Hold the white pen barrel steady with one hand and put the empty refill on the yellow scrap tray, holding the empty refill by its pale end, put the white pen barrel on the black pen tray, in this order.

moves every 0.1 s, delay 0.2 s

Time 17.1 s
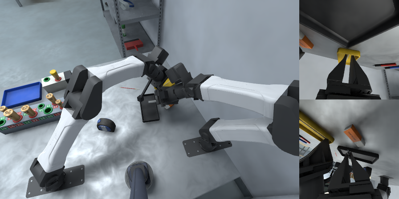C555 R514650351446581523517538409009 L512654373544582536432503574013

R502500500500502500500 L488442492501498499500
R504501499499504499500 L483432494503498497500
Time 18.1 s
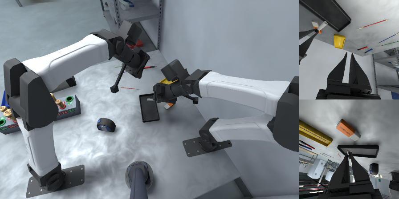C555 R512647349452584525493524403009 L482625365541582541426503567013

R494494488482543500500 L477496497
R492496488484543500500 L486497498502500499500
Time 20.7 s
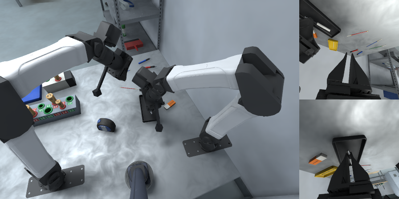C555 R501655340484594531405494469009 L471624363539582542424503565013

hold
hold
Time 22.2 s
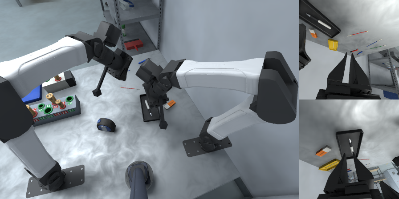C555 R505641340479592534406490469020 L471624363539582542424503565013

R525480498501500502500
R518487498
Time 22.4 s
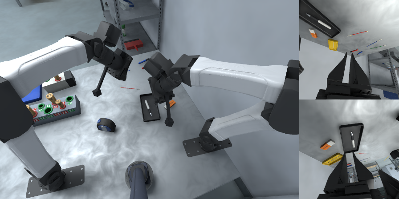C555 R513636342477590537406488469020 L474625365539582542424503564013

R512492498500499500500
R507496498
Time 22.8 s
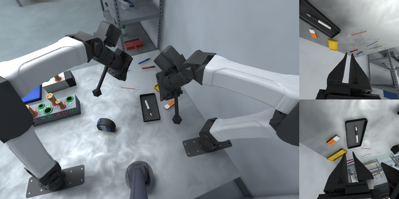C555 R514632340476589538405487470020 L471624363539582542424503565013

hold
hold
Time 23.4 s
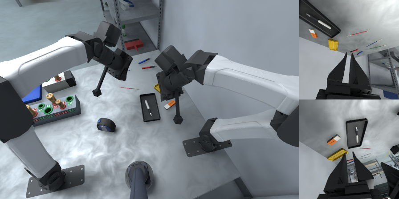C555 R514632340476589538405487470020 L471624363539582542424503565013

L501498501
hold
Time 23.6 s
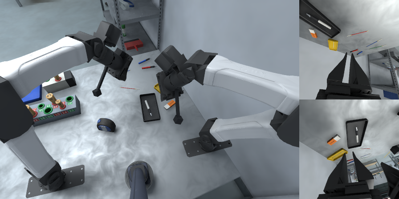C555 R514632340476589538405487470020 L471624363539582542424503565013

done
